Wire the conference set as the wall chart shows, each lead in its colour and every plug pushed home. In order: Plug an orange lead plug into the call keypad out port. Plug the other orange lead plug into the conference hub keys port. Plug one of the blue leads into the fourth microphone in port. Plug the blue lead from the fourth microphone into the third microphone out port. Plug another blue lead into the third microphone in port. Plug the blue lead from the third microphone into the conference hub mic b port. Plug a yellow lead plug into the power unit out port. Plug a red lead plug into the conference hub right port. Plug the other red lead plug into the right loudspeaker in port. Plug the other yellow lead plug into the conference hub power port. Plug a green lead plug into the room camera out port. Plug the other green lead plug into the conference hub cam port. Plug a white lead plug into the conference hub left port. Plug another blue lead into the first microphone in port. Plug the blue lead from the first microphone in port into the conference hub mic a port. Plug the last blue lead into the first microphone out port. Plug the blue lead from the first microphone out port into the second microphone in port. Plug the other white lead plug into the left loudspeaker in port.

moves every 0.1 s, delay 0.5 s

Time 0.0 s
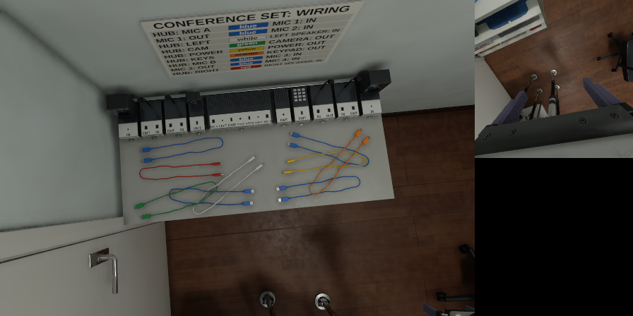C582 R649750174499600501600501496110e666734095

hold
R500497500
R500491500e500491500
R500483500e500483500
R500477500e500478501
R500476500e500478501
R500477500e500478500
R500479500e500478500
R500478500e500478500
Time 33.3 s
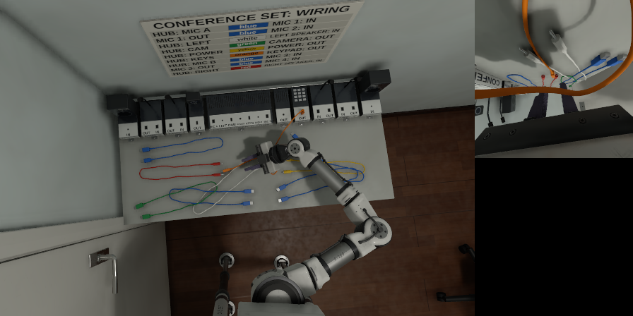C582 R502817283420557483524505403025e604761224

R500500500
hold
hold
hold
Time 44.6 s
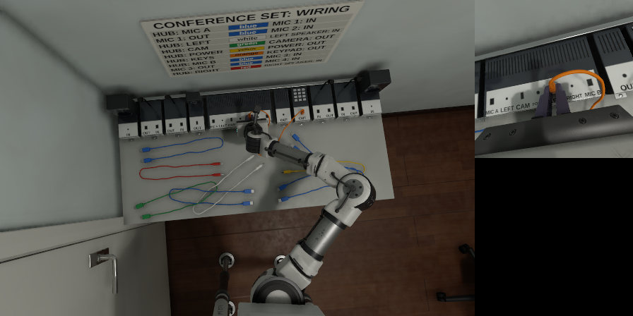C582 R509818333493582557599500511009e579724256

hold
hold
hold
R500504500
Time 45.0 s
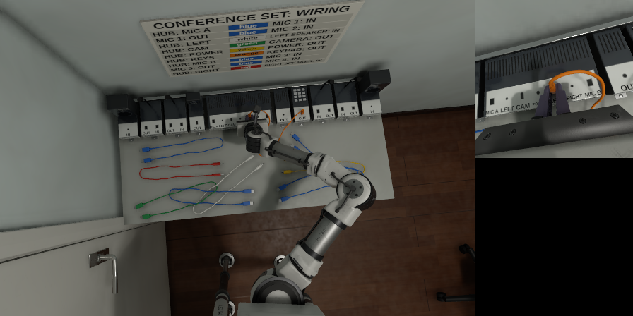C582 R509818333493582557599500511009e580724256

R500505500
R501506500
R501507500
R501507500
R500508500
R500509500500500500500
R500509500
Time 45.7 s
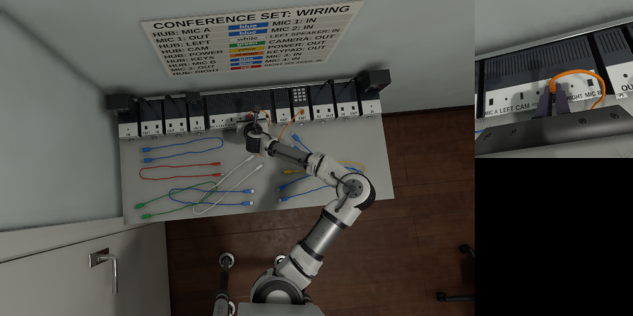C582 R509819333493581558599500511009e579724256

R501509500
R501507500
R501508500
R500509500500500500500
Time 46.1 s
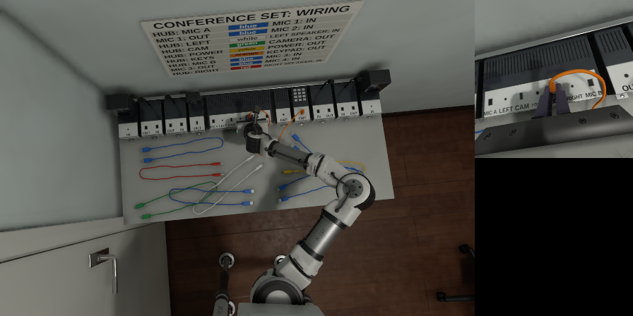C582 R509819333493581559599500512009e580725256

R500510500
hold
R501511500
hold
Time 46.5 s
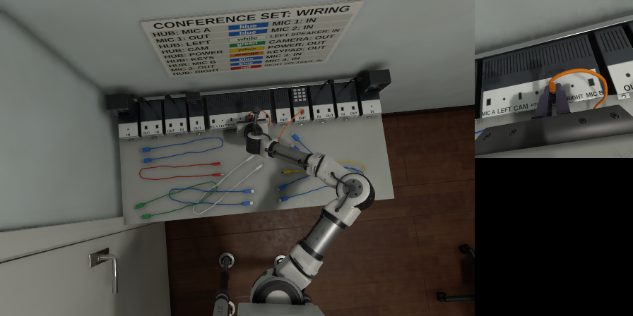C582 R509820333493581558599500512009e580726257

R500502501500500500500
hold
hold
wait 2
R500502501500500500513
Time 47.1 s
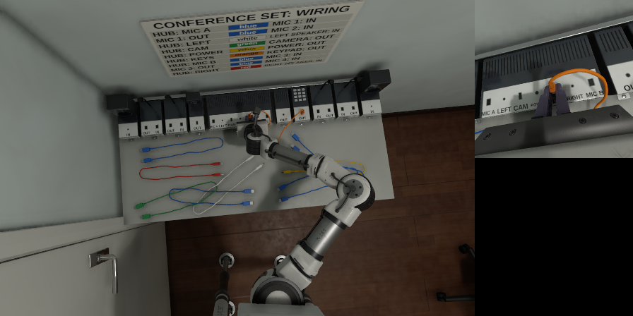C582 R509820333493580560599500512009e580727256

hold
hold
hold
hold
